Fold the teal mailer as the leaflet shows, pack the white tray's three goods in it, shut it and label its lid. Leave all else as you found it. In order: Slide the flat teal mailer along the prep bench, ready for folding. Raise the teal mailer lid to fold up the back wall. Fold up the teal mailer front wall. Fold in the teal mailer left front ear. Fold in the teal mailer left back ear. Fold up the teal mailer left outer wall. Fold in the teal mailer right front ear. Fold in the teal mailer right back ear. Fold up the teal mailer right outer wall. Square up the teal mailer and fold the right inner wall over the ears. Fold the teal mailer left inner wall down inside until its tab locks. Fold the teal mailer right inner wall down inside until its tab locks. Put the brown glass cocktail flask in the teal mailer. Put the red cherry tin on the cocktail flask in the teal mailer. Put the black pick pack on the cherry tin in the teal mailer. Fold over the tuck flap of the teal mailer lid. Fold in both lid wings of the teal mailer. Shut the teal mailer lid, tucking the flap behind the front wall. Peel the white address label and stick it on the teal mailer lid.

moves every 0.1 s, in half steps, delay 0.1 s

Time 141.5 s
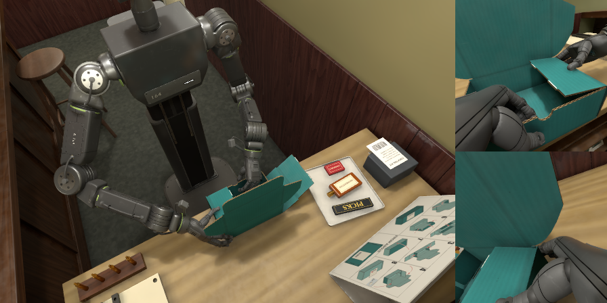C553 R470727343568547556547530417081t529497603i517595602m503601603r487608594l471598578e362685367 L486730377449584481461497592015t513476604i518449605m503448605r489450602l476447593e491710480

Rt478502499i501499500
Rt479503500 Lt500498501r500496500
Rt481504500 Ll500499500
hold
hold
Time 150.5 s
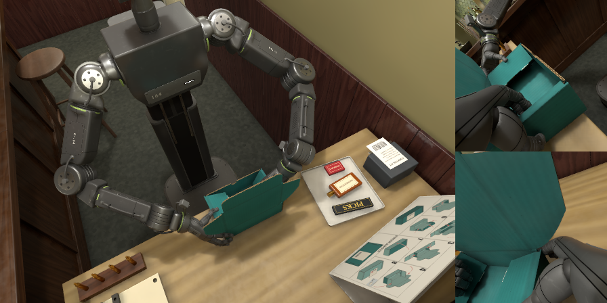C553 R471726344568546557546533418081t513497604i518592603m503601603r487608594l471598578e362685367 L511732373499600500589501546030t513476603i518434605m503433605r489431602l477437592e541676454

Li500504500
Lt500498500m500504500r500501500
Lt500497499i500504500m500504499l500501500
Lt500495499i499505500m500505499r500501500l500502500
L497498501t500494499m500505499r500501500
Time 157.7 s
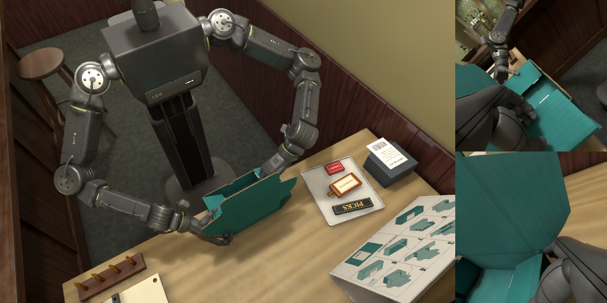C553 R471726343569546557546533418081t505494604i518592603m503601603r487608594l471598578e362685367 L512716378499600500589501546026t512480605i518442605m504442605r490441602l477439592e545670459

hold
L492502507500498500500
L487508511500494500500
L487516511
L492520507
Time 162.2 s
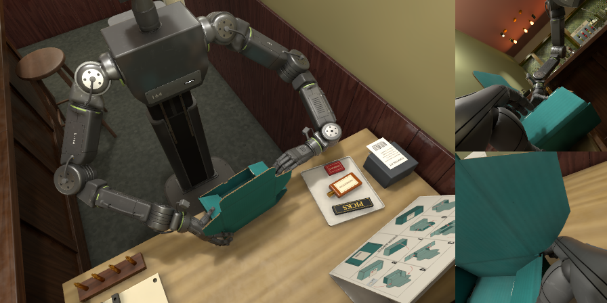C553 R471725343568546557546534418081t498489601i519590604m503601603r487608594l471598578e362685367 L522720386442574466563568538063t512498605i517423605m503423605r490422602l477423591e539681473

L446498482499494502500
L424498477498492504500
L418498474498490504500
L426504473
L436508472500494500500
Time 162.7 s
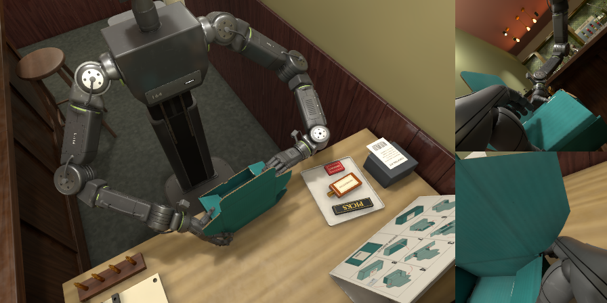C553 R471725343568546557546534418081t498489601i519590604m503601603r487608594l471598578e362685367 L511719383442573463560569540063t512499605i517423605m503423605r490422602l477423591e538683475

L446514473505496491500
L456518476510498481500
L465518481518500471500
L472520485523500467500t501499500e523470474
L478518486524500463500
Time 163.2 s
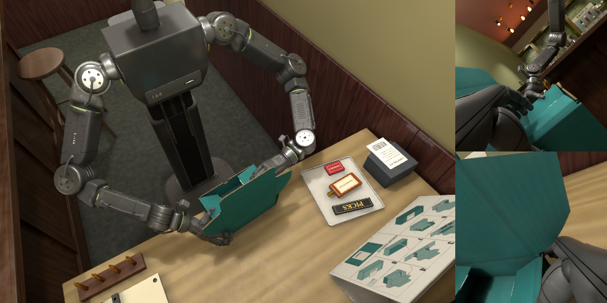C553 R471725343568546557546534418081t498489601i519590604m503601603r487608594l471598578e362685367 L502723378450580466566560545064t512499605i517423605m503423605r490422602l477423591e537684472

L483518489525500461500
L486518492525500461500
L489518494524500463500t500498500
L493512496517500473500
Lt500498500
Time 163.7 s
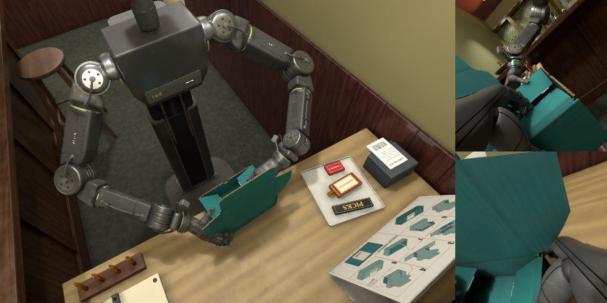C553 R471725343568546557546534418081t498489601i519590604m503601603r487608594l471598578e362685367 L500727377472594482578533553064t513499604i517423605m503423605r490422602l477423591e541678467

Lt500498500
hold
hold
hold
L496504495505500496500i500505500m500505500r500504500l500505501
L493506492507500490500l500505501
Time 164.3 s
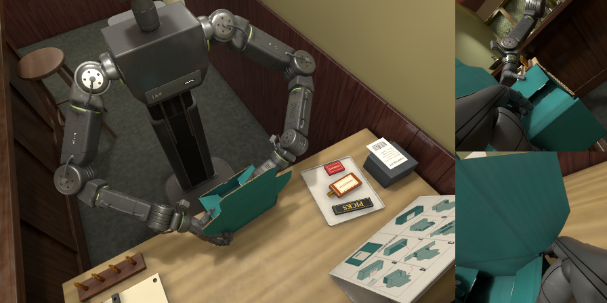C553 R471725343568546557546534418081t498489601i519590604m503601603r487608594l471598578e362685367 L500728377476596484579528554063t513498604i517423605m503423605r490422602l477423591e542676465

L496508491509498487500i500505500m500505500r500504500l500505500
L498508495510498485500i500505500m500505500r500504500l499501499
L499508497510500485500i500505500m500505500r500504500l499499499
L500506500510500485500i500505500m500505500r500505500l499498498
L501506503510500485500i500505500m500505500r500505500
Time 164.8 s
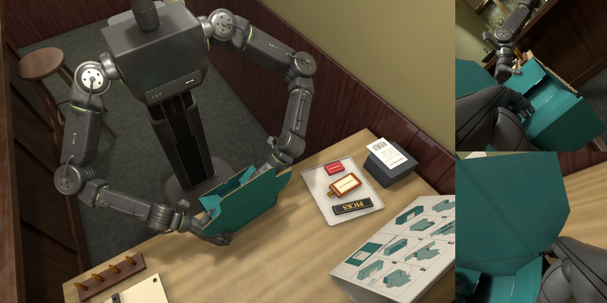C553 R471725343568546557546534418081t498489601i519590604m503601603r487608594l471598578e362685367 L500730376485598490581518556055t513499604i517431605m503430605r490429602l477432593e542675462

L503506504509500484500i500505500m500505500r500505500
L504506505508500486500i500505500m500501500r500505500l500502499
L504506505507500488500t500490500m500502499r500506500l500507500
L504504505507500490500
L504504505507500492500t500491500i500504499m500503499r500504500l500506500
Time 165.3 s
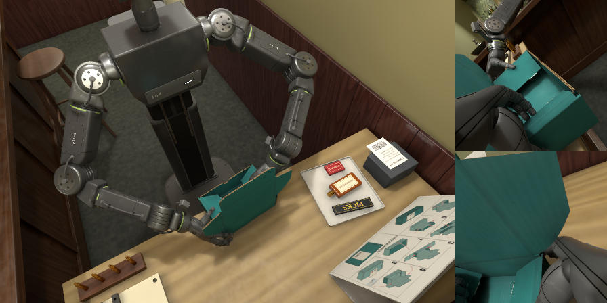C553 R471726343568546557546534418081t499489601i519590604m503601603r487608594l471598578e362685367 L502731377494600496582508557047t513493604i517435605m504434605r490436603l477434592e543674459

L504504505507500492500t500493500i500506499m500504500r500502499l500505500
L504504505507500492500i500506499m500505500r500502499l500505500
L504504505t500495500i500506500r500503499l500504500
L506502506t500495500i500506500m500504500r500501500l500504500
L506502506501500498500t500495499m500504500l500504500
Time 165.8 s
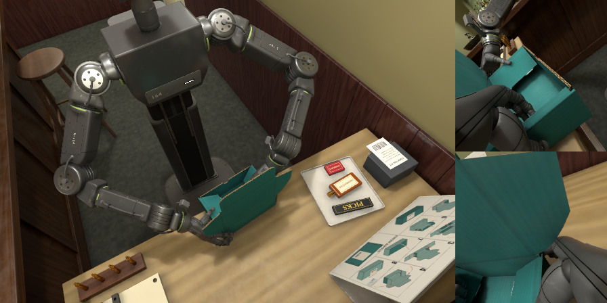C553 R471726343568546557546534418081t498489601i519590604m503601603r487608594l471598578e362685367 L503732377498600500582501557033t513485604i518440605m504439605r490440602l477441592e543673458

L506502506t500495499i500506499m500505500l500504500
L504502505t500495499i500506499m500505500l500504500
L504502505i500506499l500503500
Lt500496499i500506499m500504499l500503500
Lt500495499i500506499m500504499r500501500l500503500
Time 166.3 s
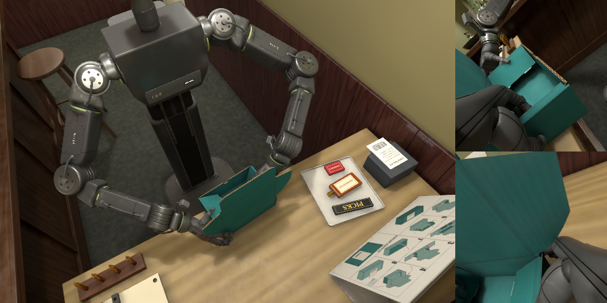C553 R471726343568546557546534418081t498489601i519590604m503601603r487608594l471598578e362685367 L504732378499600500582501557021t513478603i518445605m504444605r490440602l477447592e543673459

Lt500494499i500506499m500504499
Lt500494499i500506499m500504499l500502500
Lt500493499i500506499m500504500r500501500l500502500
Lt501491498i499507498l500502500
Lt501490497i499507498m500504499r500501500l500503500
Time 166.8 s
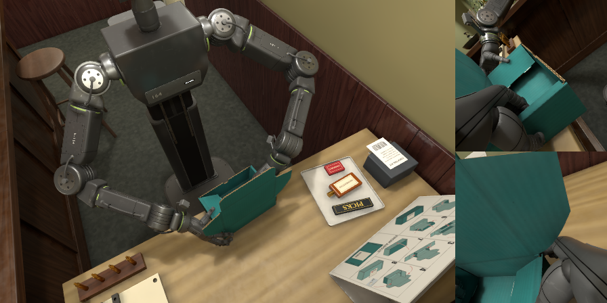C553 R471726343568546557546534418081t498489601i519590604m503601603r487608594l471598578e362685367 L504732379499600500582501557012t513474603i518450605m504449604r490441602l477450592e544673459

Lt501488497i499507498m500505499r500501500l500503500
Lt501487496i500507498r500501500
Lt501486496m500504499r500502500l500502500
Lt501485495i500507498
Lt501484495i500508498m500504499r500502500
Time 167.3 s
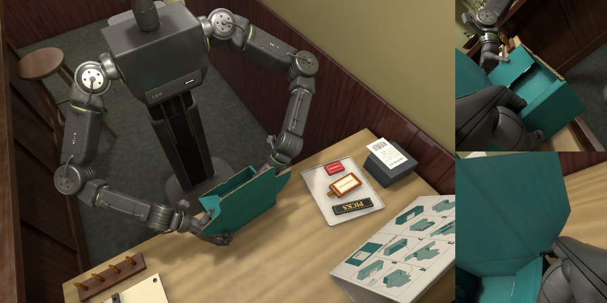C553 R471726343568546557546534418081t498488600i519590604m503601603r487608594l471598578e362685367 L505733379499600500582501557005t514472603i518454604m503453604r490443602l476453592e544673459

L497498496t501482493i499509497m500505498r500502500l501502499
L499498493500504500500t501481492i499510496m500506498
L503498486500508500500t502479491i499511496r500502500
L506498481498512499500t502478491m501506498r500502499l500501500
L509498480498512499500t502477490i500512495m501507497r500502499
L510498478498512499500t502476489i499513494r500502500
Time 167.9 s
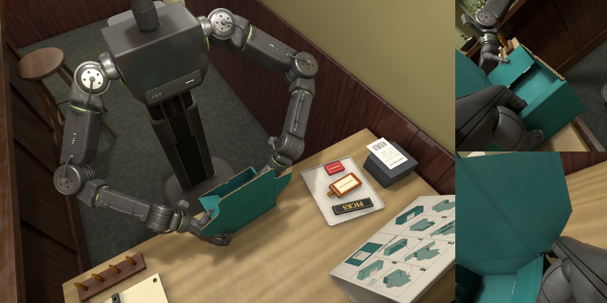C553 R471726343569545557545534418081t498489601i519590604m503601603r487608594l471598578e362685367 L505732377499600500585501553004t514471603i518455605m503454605r490446601l477454592e543673458

Rt481507495 L511500479500512500500t501475488r500501500
R502508505 L509504484t501474488i498513494r500501500l500502500
Rt480505494 L506510489t501473487i499514494m500508497r500502500
L503514495t501472486i499515493m500508496
L502520496t501471485r500502500l500502499e497502489
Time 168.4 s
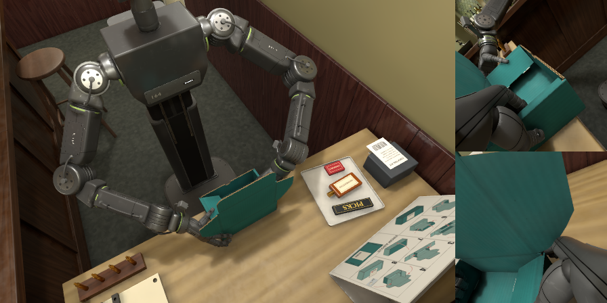C553 R470726343569545556545534418081t500490601i518590604m503601603r487608594l471598578e362685367 L506733374499600500588501548004t515471603i516455605m503455605r490449601l477455592e542674454

L502524496t501470484i500516492r500502499
L502526496
L501526498t502469483i497517491m501508496r500502500
Lt503468482i497518491
hold
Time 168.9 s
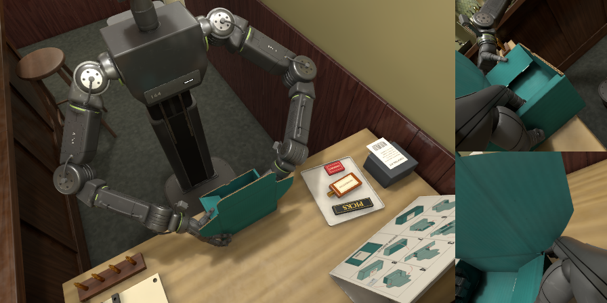C553 R470726343569545557545534418081t500490602i518590604m503601603r487608594l471598578e362685367 L507734374499600500588501548003t515471603i518456605m503455604r490451601l477455591e542673453

Lt503466481i499519490m501509496r500502499
hold
Lt503465479i498520489r500503499
Lt504464478m499510495
Lt504463477i499521488m499510495
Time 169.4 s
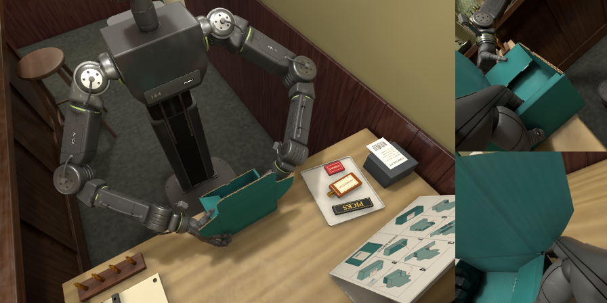C553 R470726343569545557545534418081t500490601i518590604m503601603r487608594l471598578e362685367 L507734374499600500588501548003t515471603i517456605m505455604r490454600l477455591e542673453

L500516500500500500500
L502520501498500504500t504462475i498522487r500502500
L503524499496500507500
L502528501494498511500t504461474m502511494l501502500
L502532501493498512500r501503499
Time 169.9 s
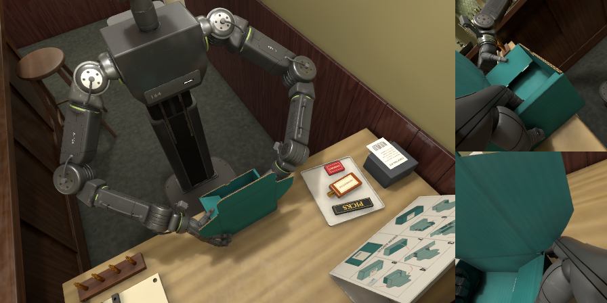C553 R470726343569545557545534418081t500490601i518590604m503601603r487608594l471598578e362685367 L507734374497600499588503547003t515471603i517456605m502456604r490455601l477455591e542674453

L504534502493498512500
L504536502493500512500
L504536502493500512500
L502538501495498513500
L502534501497498510500
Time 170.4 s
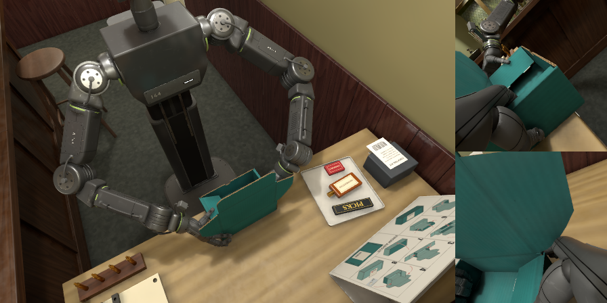C553 R470726343569544557545534418081t500490602i518590604m503601603r487608594l471598578e362685367 L507737374489599494588512547003t515471603i517456604m502456603r490455601l477455592e541676455

hold
hold
hold
hold
L499530502
L499534502
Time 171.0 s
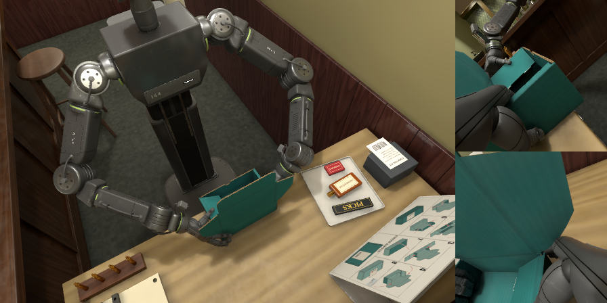C553 R470726343569544557545534418081t500490602i518590604m503601603r487608594l471598578e362685367 L507737374486599492587516547003t515471603i517456604m502456604r490455601l477454592e540677456

hold
hold
hold
L499516502
L499508502
hold
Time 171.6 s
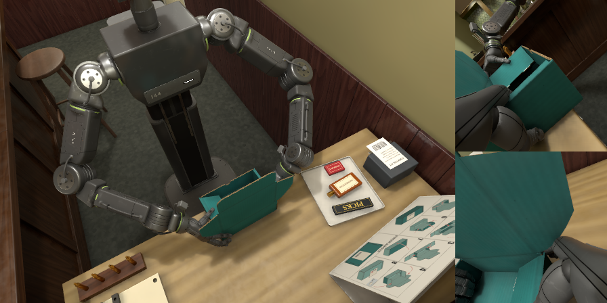C553 R470726343569544557545534418081t500490602i518590604m503601603r487608594l471598578e362685367 L507738374487599492587516547003t515471603i517456605m502456604r490454601l477454592e540678456

L499508502
hold
hold
L496504503502498496500t503467482i499518491m501508496r500502499l500503499
L495500502505498491500t501488496i500506498m501503499r500501500l500501500
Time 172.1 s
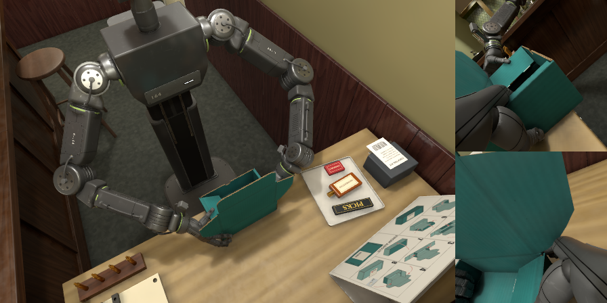C553 R470726343569545556545534418081t500489601i518590604m503601603r487608594l471598578e362685367 L507738374486599493587515547003t514471603i517456605m502455604r490454601l477454592e540678456

L493494501507496488500t500501500i500499500m500499500r500499500l500499500
L494492499508496486500t500501500i500499500m500499500
L494492499506496489500t500501500i500498500m500498500r500498500l500498500
Lt499500499i500498500m500497500r500497500l500497500
Lt499503499i500493500m500493500r500494500l500493500
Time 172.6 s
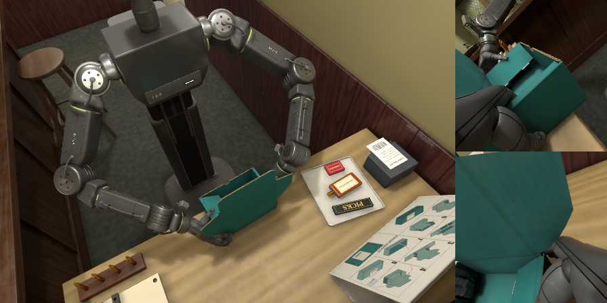C553 R471726343569545557545534418081t499489601i519590604m503601603r487608594l471598578e362685367 L507737374494600497587507549009t515476604i517454605m502454604r490453601l477453592e541676455

Rt481506495 L497498501t498506500i500489500m500489501r500490501l500490500
Lt498507501r500491501
Lt498505501i500493500m501494501l500494499
Rt483509496i501500500 Lt499500500m501497500r500497500l500495499
Lt500497500
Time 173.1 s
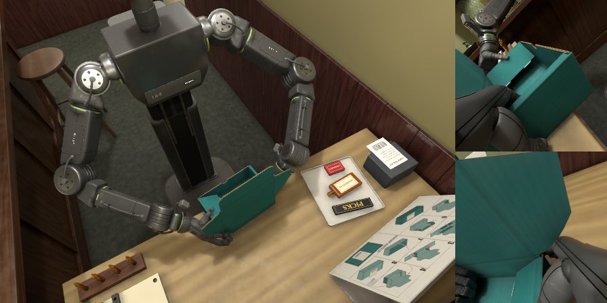C553 R471726343568546557546534418081t497487600i519590604m503601603r487608594l471598578e362685367 L506737374495600497587506549028t513483604i518443605m503442605r490442602l477442592e541675455

hold
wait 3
L496500503
hold
hold
hold
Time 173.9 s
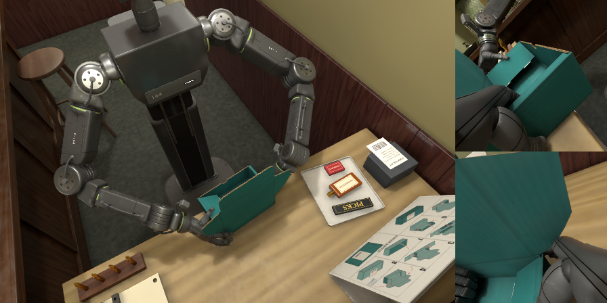C553 R471726343568546557546534418081t497487600i520589604m503601603r487608594l471598578e362685367 L506737374495600497587506549026t513480604i517442605m503441605r490441602l477439592e541676455

hold
L497480510504492493500
L496458516507486490500
L493434521508484489500
L489418521
L486410522e525456516
